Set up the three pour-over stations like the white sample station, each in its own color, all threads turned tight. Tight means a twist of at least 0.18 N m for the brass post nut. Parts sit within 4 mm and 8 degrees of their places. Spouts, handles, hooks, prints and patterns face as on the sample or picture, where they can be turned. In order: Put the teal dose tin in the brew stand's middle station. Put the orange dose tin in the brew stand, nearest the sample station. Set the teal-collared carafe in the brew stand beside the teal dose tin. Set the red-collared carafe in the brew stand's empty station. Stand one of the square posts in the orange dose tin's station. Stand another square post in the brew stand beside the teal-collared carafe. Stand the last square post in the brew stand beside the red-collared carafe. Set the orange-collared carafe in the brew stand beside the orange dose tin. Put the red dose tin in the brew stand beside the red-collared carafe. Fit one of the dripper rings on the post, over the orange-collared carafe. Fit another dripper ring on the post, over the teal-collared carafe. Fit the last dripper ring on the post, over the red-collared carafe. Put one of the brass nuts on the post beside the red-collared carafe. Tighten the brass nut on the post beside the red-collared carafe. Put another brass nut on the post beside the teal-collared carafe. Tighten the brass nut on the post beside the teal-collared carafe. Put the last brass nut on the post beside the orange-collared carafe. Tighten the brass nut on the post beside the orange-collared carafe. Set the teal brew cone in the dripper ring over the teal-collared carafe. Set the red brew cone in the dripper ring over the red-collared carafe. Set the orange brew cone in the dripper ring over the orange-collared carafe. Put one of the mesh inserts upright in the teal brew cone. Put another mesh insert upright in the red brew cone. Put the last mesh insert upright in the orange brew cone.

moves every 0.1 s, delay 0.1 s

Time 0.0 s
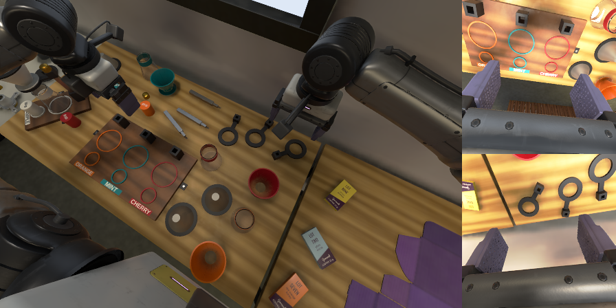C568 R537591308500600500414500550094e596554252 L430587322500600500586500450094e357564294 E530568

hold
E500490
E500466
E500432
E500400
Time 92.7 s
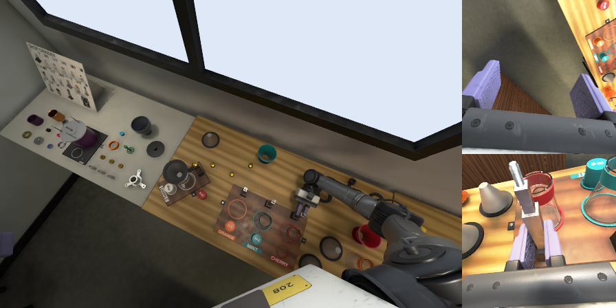C569 R575714257461532414409500541016e616637249 L388585235500600500594500534094e362561161 E480569

hold
hold
hold
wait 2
R502498506
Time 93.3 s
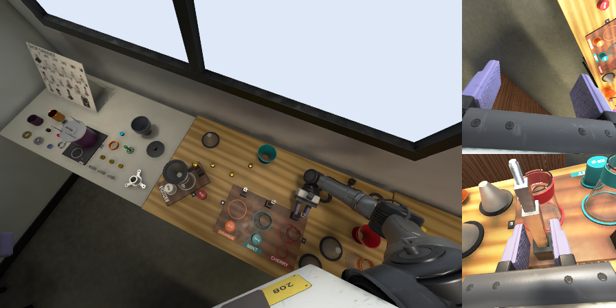C569 R576714257461533414409501541030e616637249 L388585235500600500594500534094e362561161 E480569

R505495512500499500500
R509488519501498501500
R510481520502496501500
R509470515504492502500
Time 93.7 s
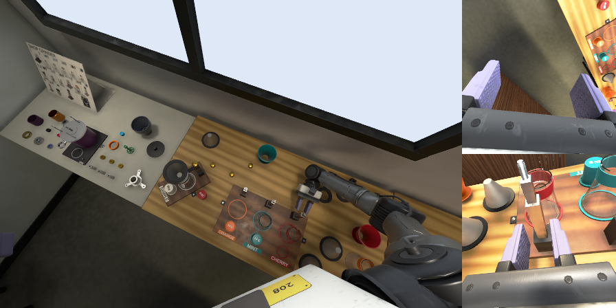C569 R579709264464534413408499538030e618634252 L388585235500600500594500534094e362561161 E480569

R505462507506487503500
R506460499507484504500
R508463494507484504540
R512471489507484504540
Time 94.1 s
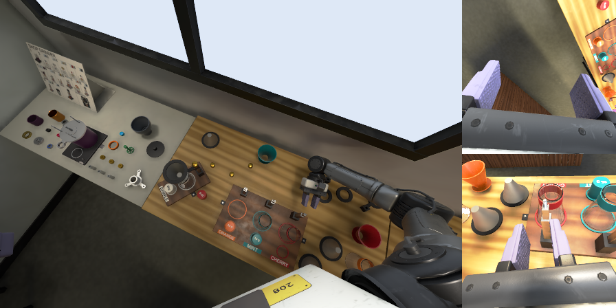C569 R581695265479541411402492520030e626627253 L388585235500600500594500534094e362561161 E480569

R517481484507483505540
R522492479507483505540
R526499475507484504540
R528503473508484504537
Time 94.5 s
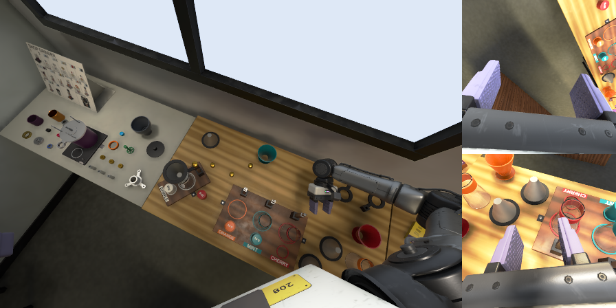C569 R591688256500551414402485491057e637614252 L388585235500600500594500534094e362561161 E480569

R528504473508483504500
R528504474507483504500
R528504474507484504500
R528505473508484504500
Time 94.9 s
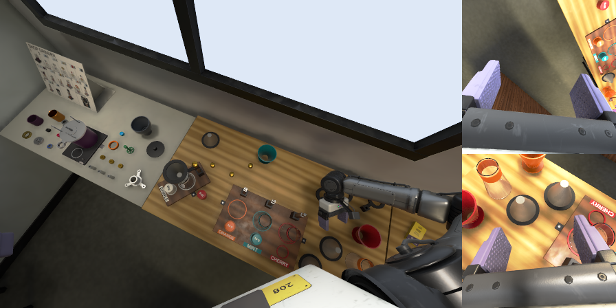C569 R603690245517561423408481465085e644604249 L388585235500600500594500534094e362561161 E480569

R528505473508484505500
R527504474507484505500
R527504475508484504500
R527504474508483504500
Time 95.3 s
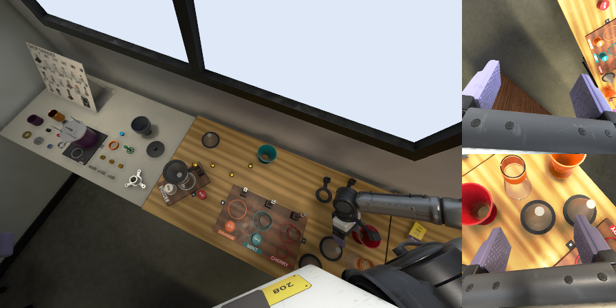C569 R615692233530571436421481442085e648594248 L388585236500600500594500534094e362561161 E480569

R527504474508483504500
R527504475508484504500
R527504475508484504500
R528504474508484504500
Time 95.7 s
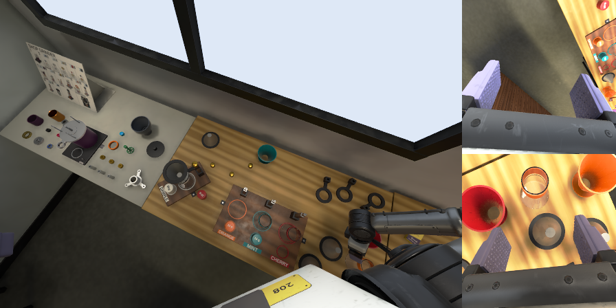C569 R625694223538579452437484424085e650589247 L388585235500600500594500534094e362561161 E480569

R527505474508484504500
R527504475508483504500
R526504476508483504500
R523506477507484504500
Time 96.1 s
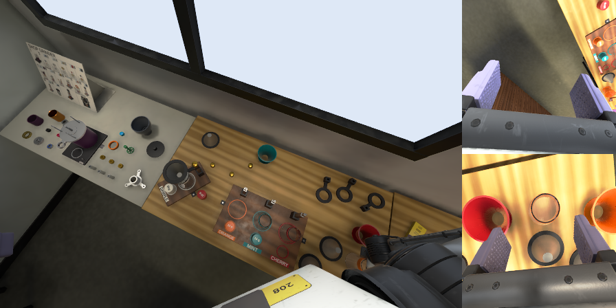C569 R638696211543587474461492408085e652584244 L388585235500600500594500534094e362561161 E480569

R520511480507485503500
R513520488506488503500
R506526495505490503500
R501523500503493502500
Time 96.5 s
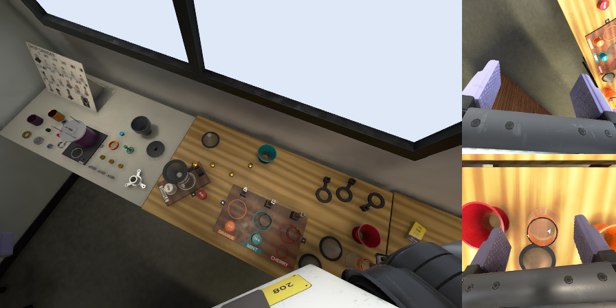C569 R644702205542590488478498403085e652587238 L388585235500600500594500534094e362561161 E480569

R500516500502496501500
R500508501
hold
hold
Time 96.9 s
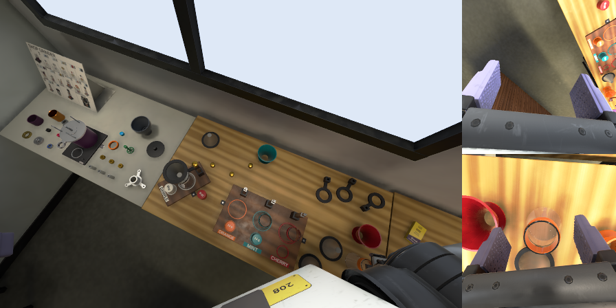C569 R644708205541591493483500401085e651592232 L388585235500600500594500534094e362561161 E480569

R499500500
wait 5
R498505500500500500494
R497511501
R496515501
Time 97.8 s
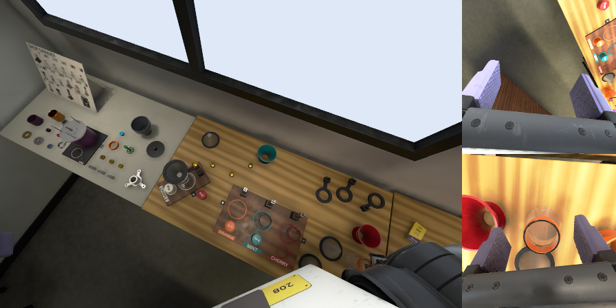C569 R644709205541591493483500401085e651593232 L388585235500600500594500534094e362561161 E480569

R498517502
R499518501500500500494
R500517500500500500494
R500513500
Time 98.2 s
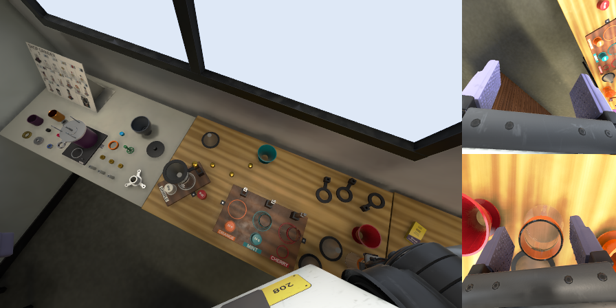C569 R643717206541591493483500401073e649600228 L388585235500600500594500534094e362561161 E480569

R500508500
R500504501
hold
hold
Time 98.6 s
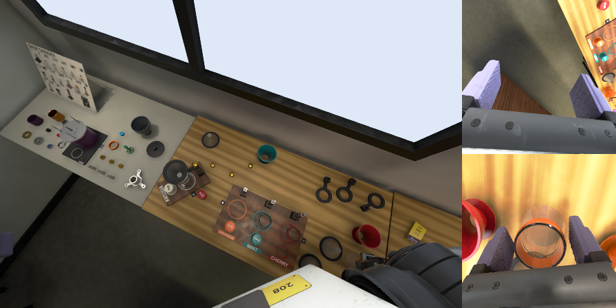C569 R643720206541591493483500401073e648602227 L388585235500600500594500534094e362561161 E480569

R500500499500500500494
hold
hold
R500500500500500500494
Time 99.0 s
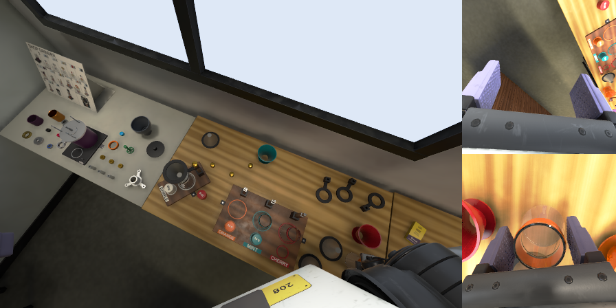C569 R643720206541591493483500401067e648602227 L388585235500600500594500534094e362561161 E480569

hold
R500500500500500500494
hold
R500500500500500500494
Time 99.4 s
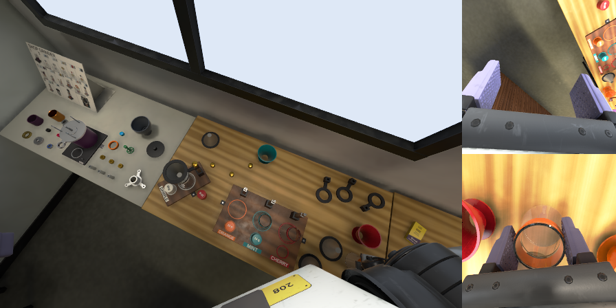C569 R643720206541591493483500401056e648602227 L388585235500600500594500534094e362561161 E480569

hold
hold
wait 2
R500494500
R500487500
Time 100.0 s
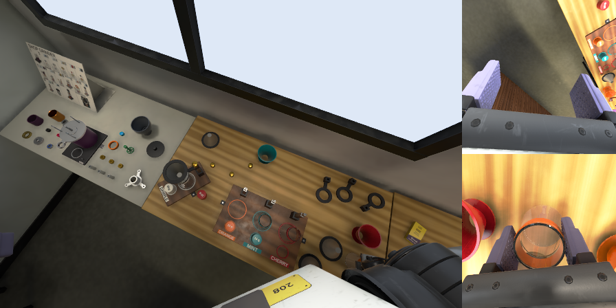C569 R643720206541591493483500401056e648602227 L388585235500600500594500534094e362561161 E480569

R501476501
R500466501
R499457501
R496453501500499500500
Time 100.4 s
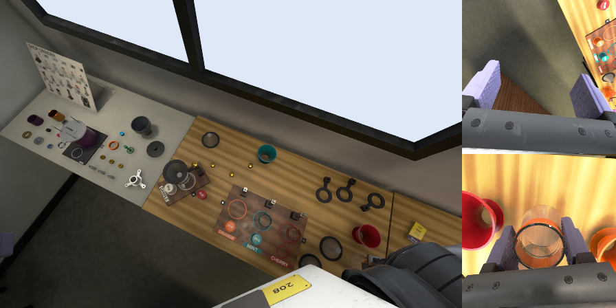C569 R642705206541591493483500401056e652591233 L388585235500600500594500534094e362561161 E480569

R490457504500498500500
R482466508500496500500
R473476512500494499500
R465484516500493500500
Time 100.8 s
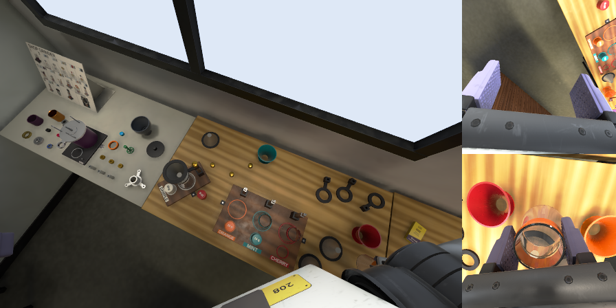C569 R637691208541591495487500401056e653583241 L388585235500600500594500534094e362561161 E480569

R457492520500492500500
R453497522500491500500
R450499522500491500500
R451498522500490500500
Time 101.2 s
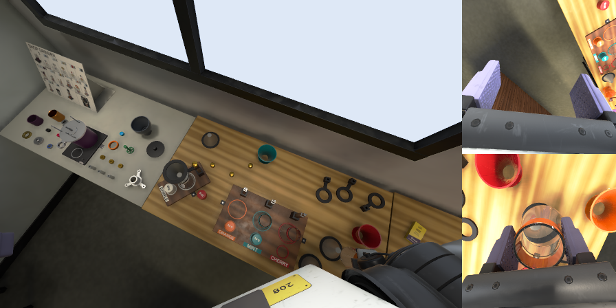C569 R615688218542591500501500400056e652590238 L388585235500600500594500534094e362561161 E480569

R451498522500490500500
R451498522500490501500
R450498522500491501500
R451498523500491500500
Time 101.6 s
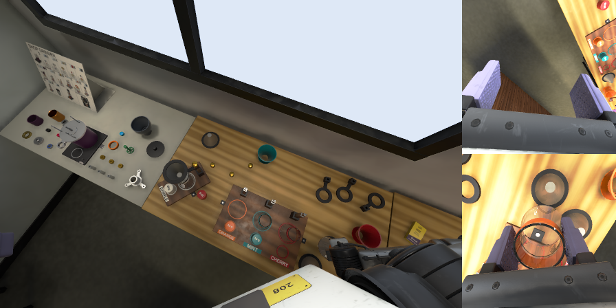C569 R594687228541591506516500401056e646605232 L388585235500600500594500534094e362561161 E480569

R451499523501490500500
R451498522501490500500
R451498522500490500500
R450498522500490501500e463541508
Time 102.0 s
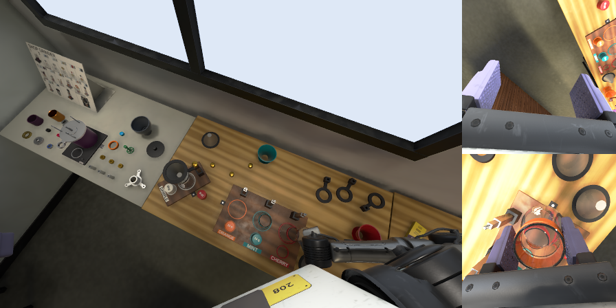C569 R573686237540591513530500405056e634624230 L388585235500600500594500534094e362561161 E480569

R450498523500491501500
R452498522500491500500
R455498519500491500500e460532494
R461498517501492501500e459530460
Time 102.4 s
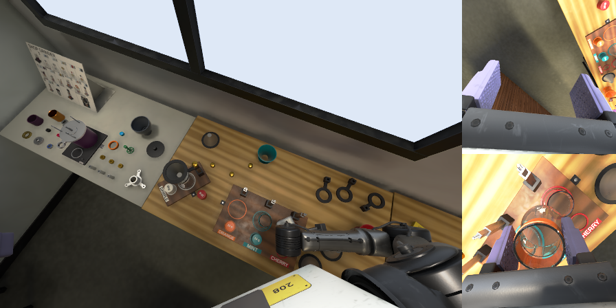C569 R552685247538591518543500410056e616640233 L388585236500600500594500534094e362561161 E480569

R464499515500493501500e454527445
R460499517500492500500e446525455
R454498522501491500500e441522475
R451498523501491500500e443519491
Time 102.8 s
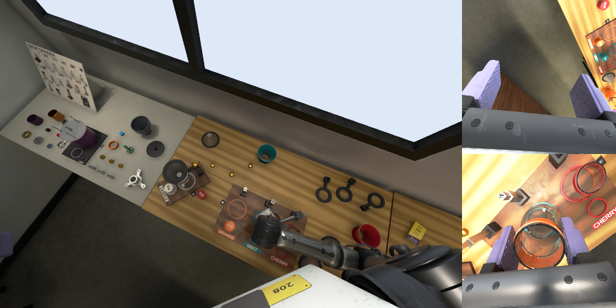C569 R534684255535591522554500416056e594651216 L388585236500600500594500534094e362561161 E480569

R451498522501491500500e446515500
R453501522501490500500e448510497
R458506519500490501500e451506491
R466515515500491501500e461502488
